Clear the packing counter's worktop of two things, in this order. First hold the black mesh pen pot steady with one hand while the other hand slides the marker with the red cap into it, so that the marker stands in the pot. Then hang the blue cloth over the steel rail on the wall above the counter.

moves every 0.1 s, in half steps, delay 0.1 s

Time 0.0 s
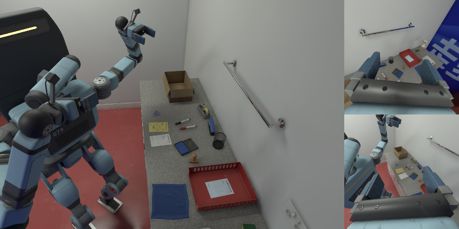C541 R431612392531523592593475474094e376689322 L474616538587522456454505411094e439685619

hold
L506518500
L518546501500504502500
L526572502502506504500
L532592504502506506500
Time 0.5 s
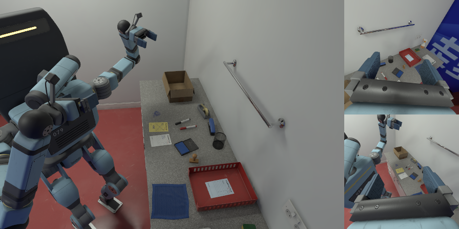C541 R431612392531523592593475474094e376689322 L479628537585524454451505413094e429691623

L536602502500508506500
L538604499500508506500
L538604499502508506500
L538604501502508506500e440534502
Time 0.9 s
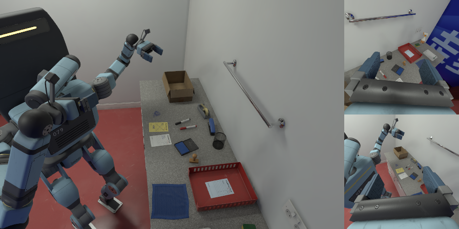C541 R431612392531523592593475474094e376689322 L486648538581528449446504416094e410701627

L538604501503506508500e448530503
L536602502503506508500e456522501
L538602501503504508500e464514500
L538602501503502508500e472508500
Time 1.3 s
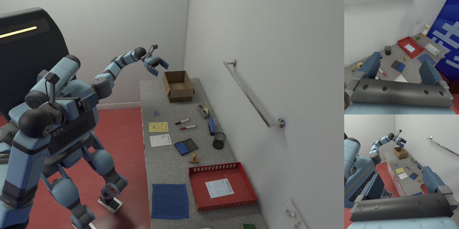C541 R431612392531523592593475474094e376689322 L495672538577533446442502418094e400706627

L538602501503500508500e480498499
L540602503503496510500e488490503
L540602505503492512500e504488500
L540602503503490514500e512488503
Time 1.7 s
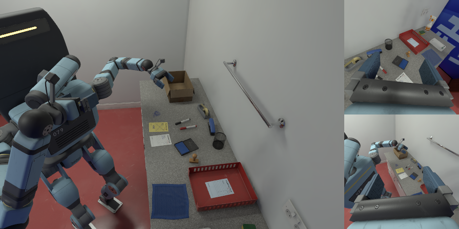C541 R431612392531523592593475474094e376689322 L504695538576539448444499417094e397705627

L540602505503486514500e524490500
L542604505503482516500e536498500
L542602505503480518500e544504499
L543602509505476518500e550508497
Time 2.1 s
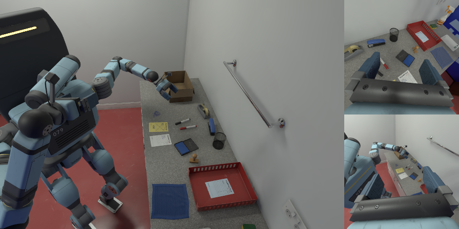C541 R431612392531523592593475474094e376689322 L513718539577549459455495411094e405704627

L543600509505474518500e558514492
L541598507503470520500
L539594507503468522500
L537588508505468520500
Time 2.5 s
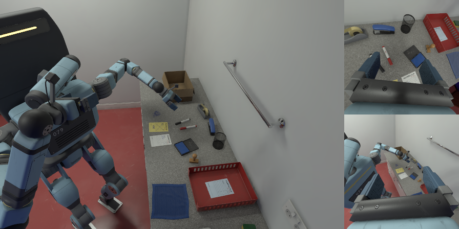C541 R431612392531523592593475474094e376689322 L523740541575562477477492403094e419706625

L535584508505468520500
L535582508505468520500
L535584510505468520500
L535584510503468520500e590466466
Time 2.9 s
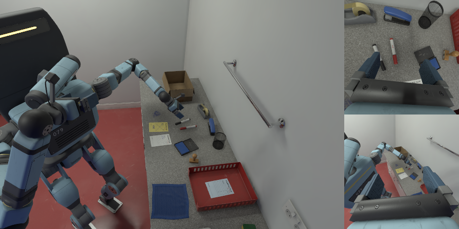C541 R431612392531523592593475474094e376689322 L532762544567574500506495400094e437702619

L533580508503470518500e595456458
L528574506505472518500
L522560503503478514500
L516540503503484510500
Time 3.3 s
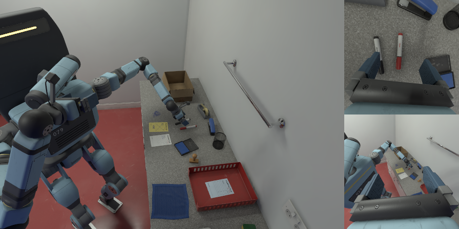C541 R431612392531523592593475474094e376689322 L538777545557581514526499403094e456695610

L506524504502490506500
L502508500
hold
hold
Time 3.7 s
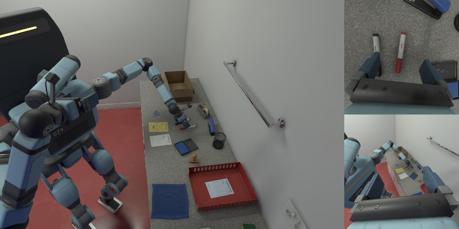C541 R431612392531523592593475474094e376689322 L538779545555582517529500404094e459695608

L500502500500500500460
L500522500498500500460
L500542500500500500460
L502552500500500500462
L502554500
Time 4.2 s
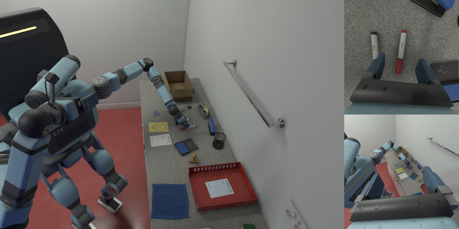C541 R431612392531523592593475474094e376689322 L538787545555582516529500404046e463695605

L502544500
L500530500500498500500
L498516500
hold
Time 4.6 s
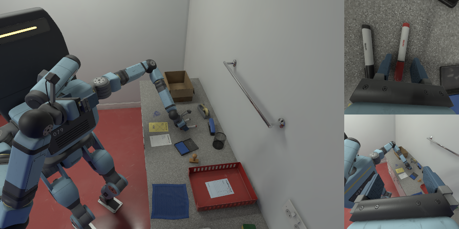C541 R431612392531523592593475474094e376689322 L539794545555582517529500404046e467695602

hold
hold
R500500500500500500460 L500498500500500500460
R500500500500500500460 L500500500500500500460
R500500500500500500460 L500500500500500500460
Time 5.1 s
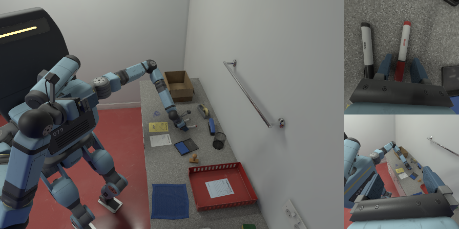C541 R431612392531523592593475474094e376689322 L539794545555582517530500404041e467695602

R500500500500500500460 L500500500500500500470
R500500500500500500481
hold
R508512503502502504500 L500484500
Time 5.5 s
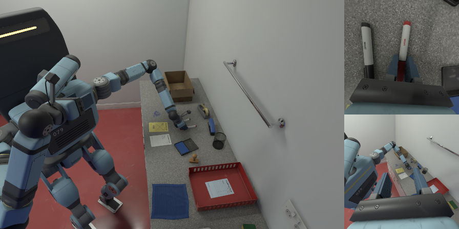C541 R431612392531523592593475474050e376689322 L539794545555582517530500404019e467695602

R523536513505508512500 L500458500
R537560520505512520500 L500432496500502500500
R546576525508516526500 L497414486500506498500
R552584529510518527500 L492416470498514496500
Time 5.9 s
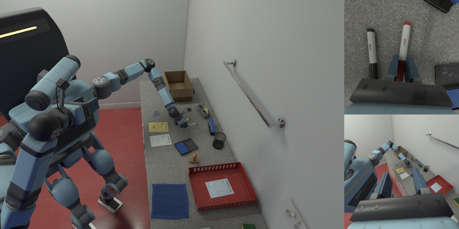C541 R439624396536523590593490465050e375695321 L538780543555582515527499404019e460694607

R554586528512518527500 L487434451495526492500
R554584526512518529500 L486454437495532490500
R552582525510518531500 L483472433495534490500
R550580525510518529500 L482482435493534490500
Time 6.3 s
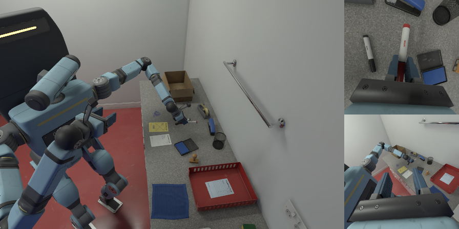C541 R451643402543525587587514453050e374703321 L535769531562578499505495400000e457694610

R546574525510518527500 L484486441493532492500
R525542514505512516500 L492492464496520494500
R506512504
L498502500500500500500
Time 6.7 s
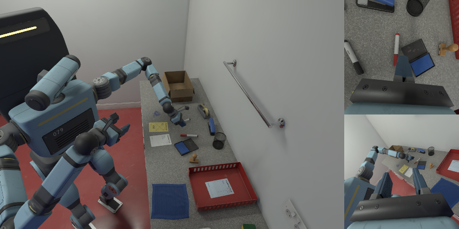C541 R457653405547526584580527447050e374706322 L533767523565575487490492401000e457694609

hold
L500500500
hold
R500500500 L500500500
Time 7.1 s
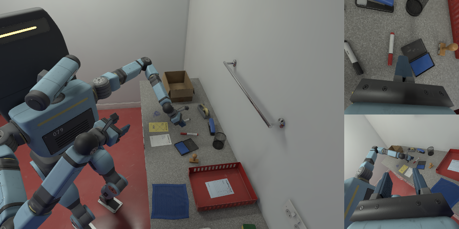C541 R457653405547526584580527447050e374706322 L533767523564575488490493401000e457694609

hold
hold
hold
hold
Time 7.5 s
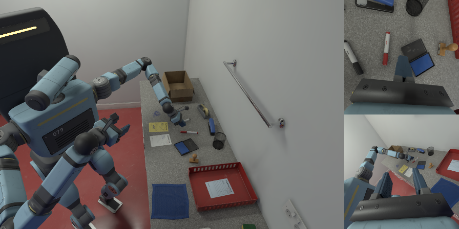C541 R457653405547526584580527447050e374706322 L533767523564575488490493401000e457694609

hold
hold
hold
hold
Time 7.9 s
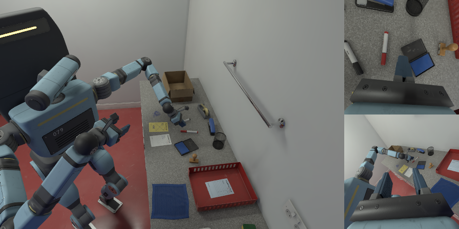C541 R457653405547526584580527447050e374706322 L533767523564575488490493401000e457694609

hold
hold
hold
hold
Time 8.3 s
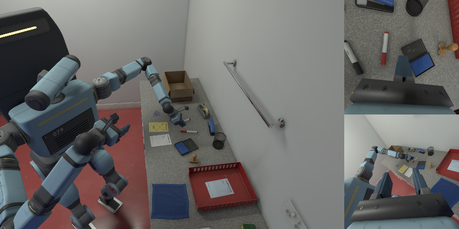C541 R457653405547526584580527447050e374706322 L533767523564575488490493401000e457694609

L509518517504498504540
L520536537507496508540
L527544546507494510540
L527542546509494511540
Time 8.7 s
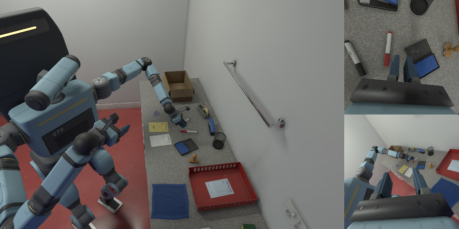C541 R457653405547526584580527447050e374706322 L535772528562578491492495400036e458694608

L520534537509496509527
L514522525504498506500
L505510512
L500504504
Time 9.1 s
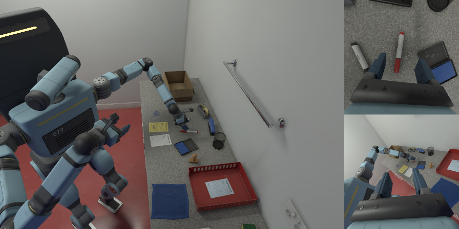C541 R457653405547526584580527447050e374706322 L540779535557582497495499400070e460694608

hold
L500500500
L500502500502500500476
L500520500
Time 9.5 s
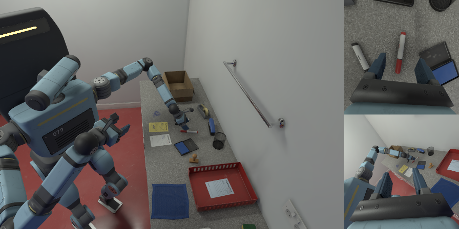C541 R457653405547526584580527447050e374706322 L539779535557582497495500400070e460694607

L500542500
L500552500
L500552500
L502544500
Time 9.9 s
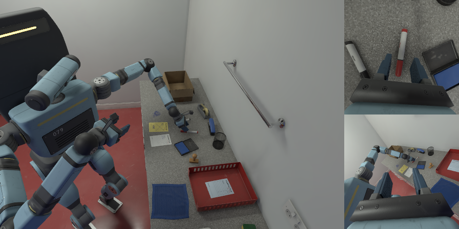C541 R457653405547526584580527447050e374706322 L540788535557582497495500400046e465695604

L500532500
L498516500
hold
hold
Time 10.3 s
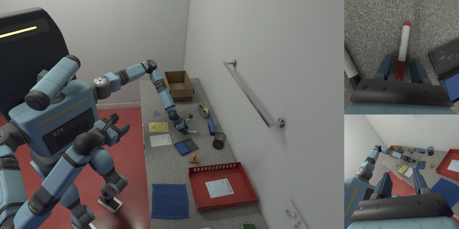C541 R457653405547526584580527447050e374706322 L539794535557582497495500400046e467696602

hold
L502500500500500500460
L502500500500500500460
L500500500500500500460
L498500500500500500474
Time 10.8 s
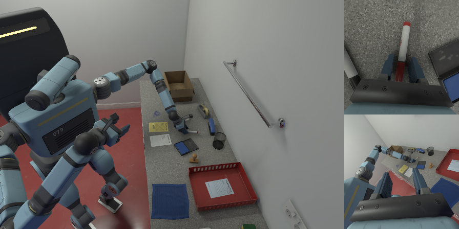C541 R457653405547526584580527447050e374706322 L540794535557582497495500400017e467696602

hold
hold
L500494500
L500470500
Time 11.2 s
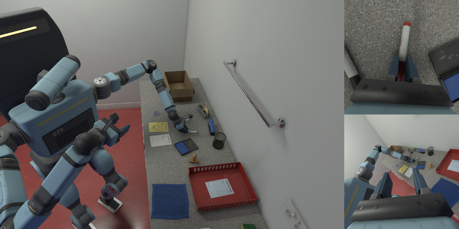C541 R457653405547526584580527447050e374706322 L539793535557582497495500400017e467696602

R502504502500500502500 L500440498
R513522507503504508500 L497416488498504498500
R527544514505510516500 L492406474496512496500
R540564521509514521500 L485422453494522494500
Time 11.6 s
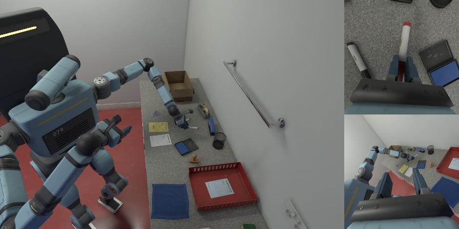C541 R460658407548528583576533444050e374707322 L539776532558581494491499400017e459694608

R548574525510518525500 L480446433491530491500
R550578525510518529500 L477466425491534491500
R548578525510518529500 L475476426491536491500
R546578525510518527500 L473482426491536489500
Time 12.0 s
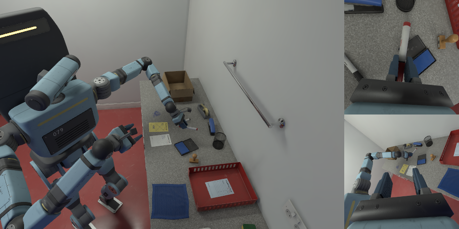C541 R471675413553532579559552439050e377711325 L533767517559576474466494406017e459694608

R546576523510518527500 L473482428491534489500
R546574523510518529500 L475482429491534491500
R546574525510518529500 L475484429489536491500
R546574523510518527500 L473486430489536491500
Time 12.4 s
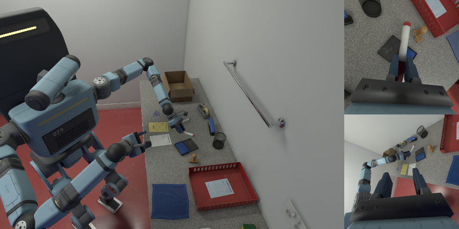C541 R481692418556538574537568437050e381714329 L528763501555569453441492419017e462694606

R544576523510518527500 L473484432491534491500
R544576523510518529500 L473482432491534489500
R546576523510518529500 L473482430491536489500
R546574525510518527500e515508519 L473484430491536491500e530494474
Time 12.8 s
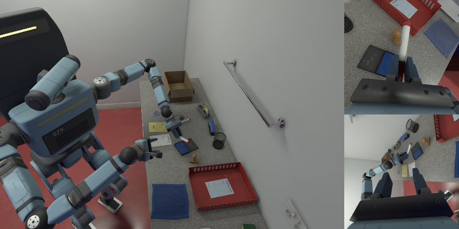C541 R492711424556546569509580440050e387717336 L521759483544560433419493441017e467694602

R546576525508518528500e529518538 L471484430491534491500
R546576525508518530500e531524546 L469480424489536489500
R546578525510518527500 L469484428491536491500
R546576527510518525500 L474484436491532491500
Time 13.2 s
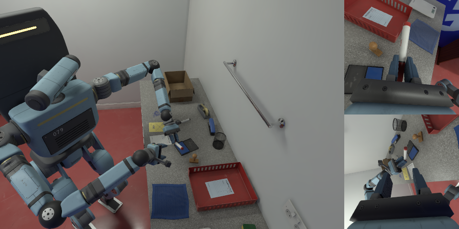C541 R503729430554553565483583447050e394722345 L514755467528552420406497465017e475692594

R546572531508514524500 L476486443491528493500
R542564535505510516500 L481490457494520494500
R539554538503508510500 L488492471498514496500
R535544538 L491496487
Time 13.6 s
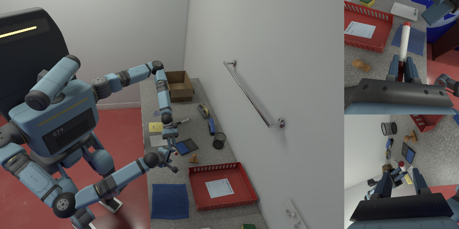C541 R511741437553556563471582451050e401725357 L511753459519548414402500478017e481688587

R532536536 L498498496
R526528532500500500500
R520518525
R509510511
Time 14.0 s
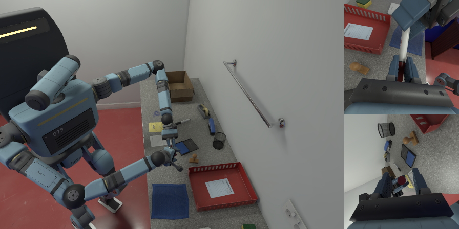C541 R517748444552557564470582452050e405727367 L510753459518548414402500479017e481688586

hold
hold
R500500500
R500500500500500500460
R500500500500500500460
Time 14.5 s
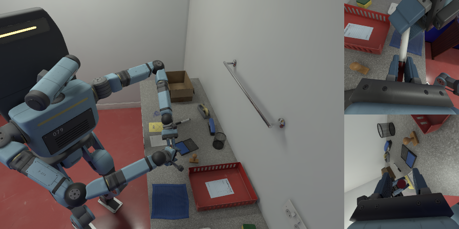C541 R517748444553557563470582451050e405727367 L510753459518548414402500479017e481688586

R500500500500500500460
R500500500500500500466
hold
hold
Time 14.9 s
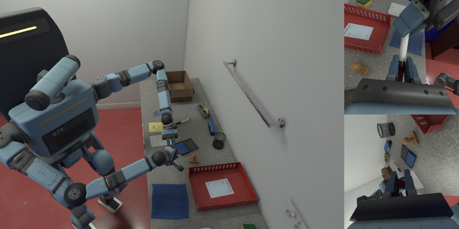C541 R517748444553557563470582452016e405727367 L510753459519548414402500479017e481688586

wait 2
L500500500498500500540
L500500500498500500540
L500500500500500500540
L500500500500500500540
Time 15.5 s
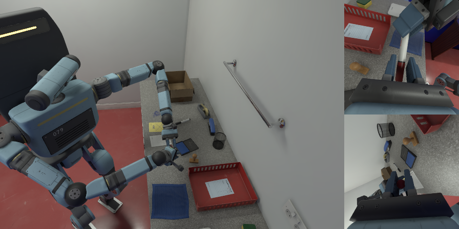C541 R517748444553557563470582451016e405727367 L510753459519548414402500479048e481688587

L500500500500500500540
L500500500500500500527
hold
hold
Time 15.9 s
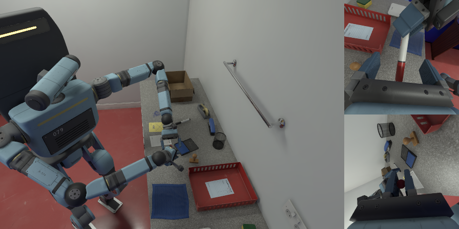C541 R517748444553557563470582452016e405727367 L510753459519548414402500479094e481688587

R498498494498498498500
R493494482492494495500
R488490471485490491500
R483488459481488487500
R481486457479486487500
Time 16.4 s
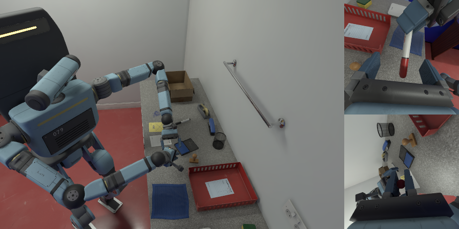C541 R515747440552559561477579443016e403725362 L510753459519548414402500479094e481688587

R481488455479486487500
R483488459479486487500
R486490465483488489500
R488492473487490491500
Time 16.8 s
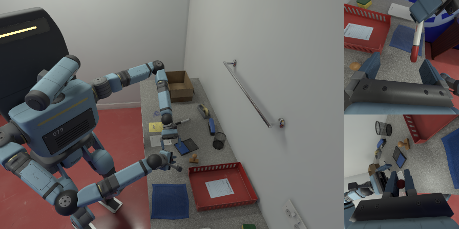C541 R511744430552563557492571430016e400722354 L510753459519548414402500479094e481688587

R493494480490494495500
R495496488494496496500
hold
hold
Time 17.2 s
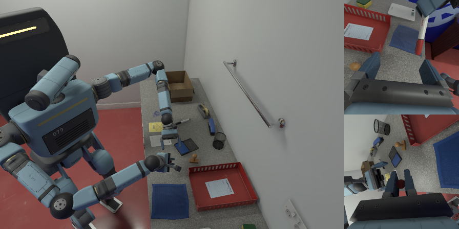C541 R510743426553565555498566425016e399721351 L510753459519548414402500479094e481689587

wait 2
L500498498
L502498496496502500500
L506496494494502500500
L507496491494500500500
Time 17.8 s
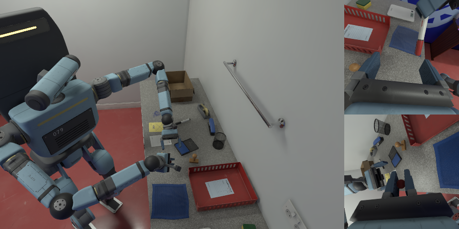C541 R510743426553565556498566425016e399721351 L511753457518545413402499480094e482688586

L509494487490500501500
L513492487488500501500
L517490485486500499500e506518496
L521488485484498499500e504522494
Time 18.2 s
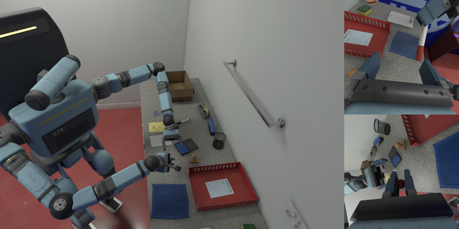C541 R510743426553565556498566425016e399721351 L514751454518537409402497480094e483692585

L527486486482494499500e504522494
L533486488480492497500e504524494
L539486489478490495500e504526494
L546486495478486495500e502532494
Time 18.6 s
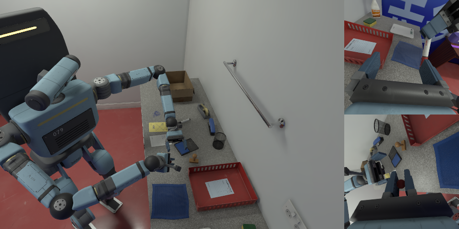C541 R510743426553565556498566425016e399721351 L521748452523524406403496475094e484697583

L554486500478482495500e500532496
L561490508480476495500e500534494
L565494516482472495500e496534500
L570498525482468493500e494538500
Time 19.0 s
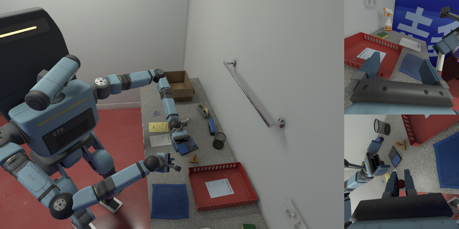C541 R510743426553565556498566425016e399721351 L536745454543506410410494457094e483705583

L574504535485464493500e492536503
L575512547490462497500e492534501
L576518555492460499500e490536503
L572524563496458498500e488538503
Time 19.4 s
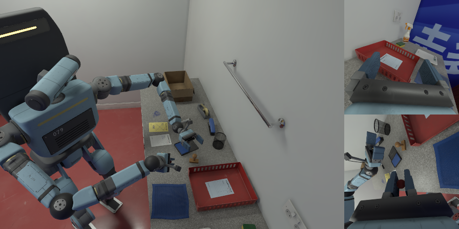C541 R510743426553565556498566425016e399721351 L551748463565498424424492436094e481713583

L567532572500456500500e484536507
L561536576502458504500e484532507
L553540579504460506500e486530505
L547542579508460505500e486524507
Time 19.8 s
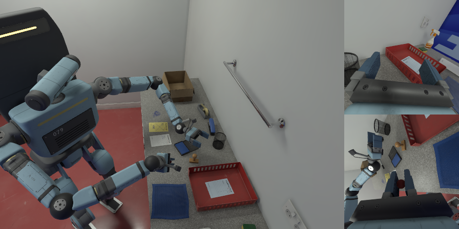C541 R510743426553565556498566425016e399721351 L566757482587502452452492413094e478720585

L539544580509464507500e486522507
L529542576509468509500e485522509
L523540571509470509500e486520507
L518536561509476509500e488516505
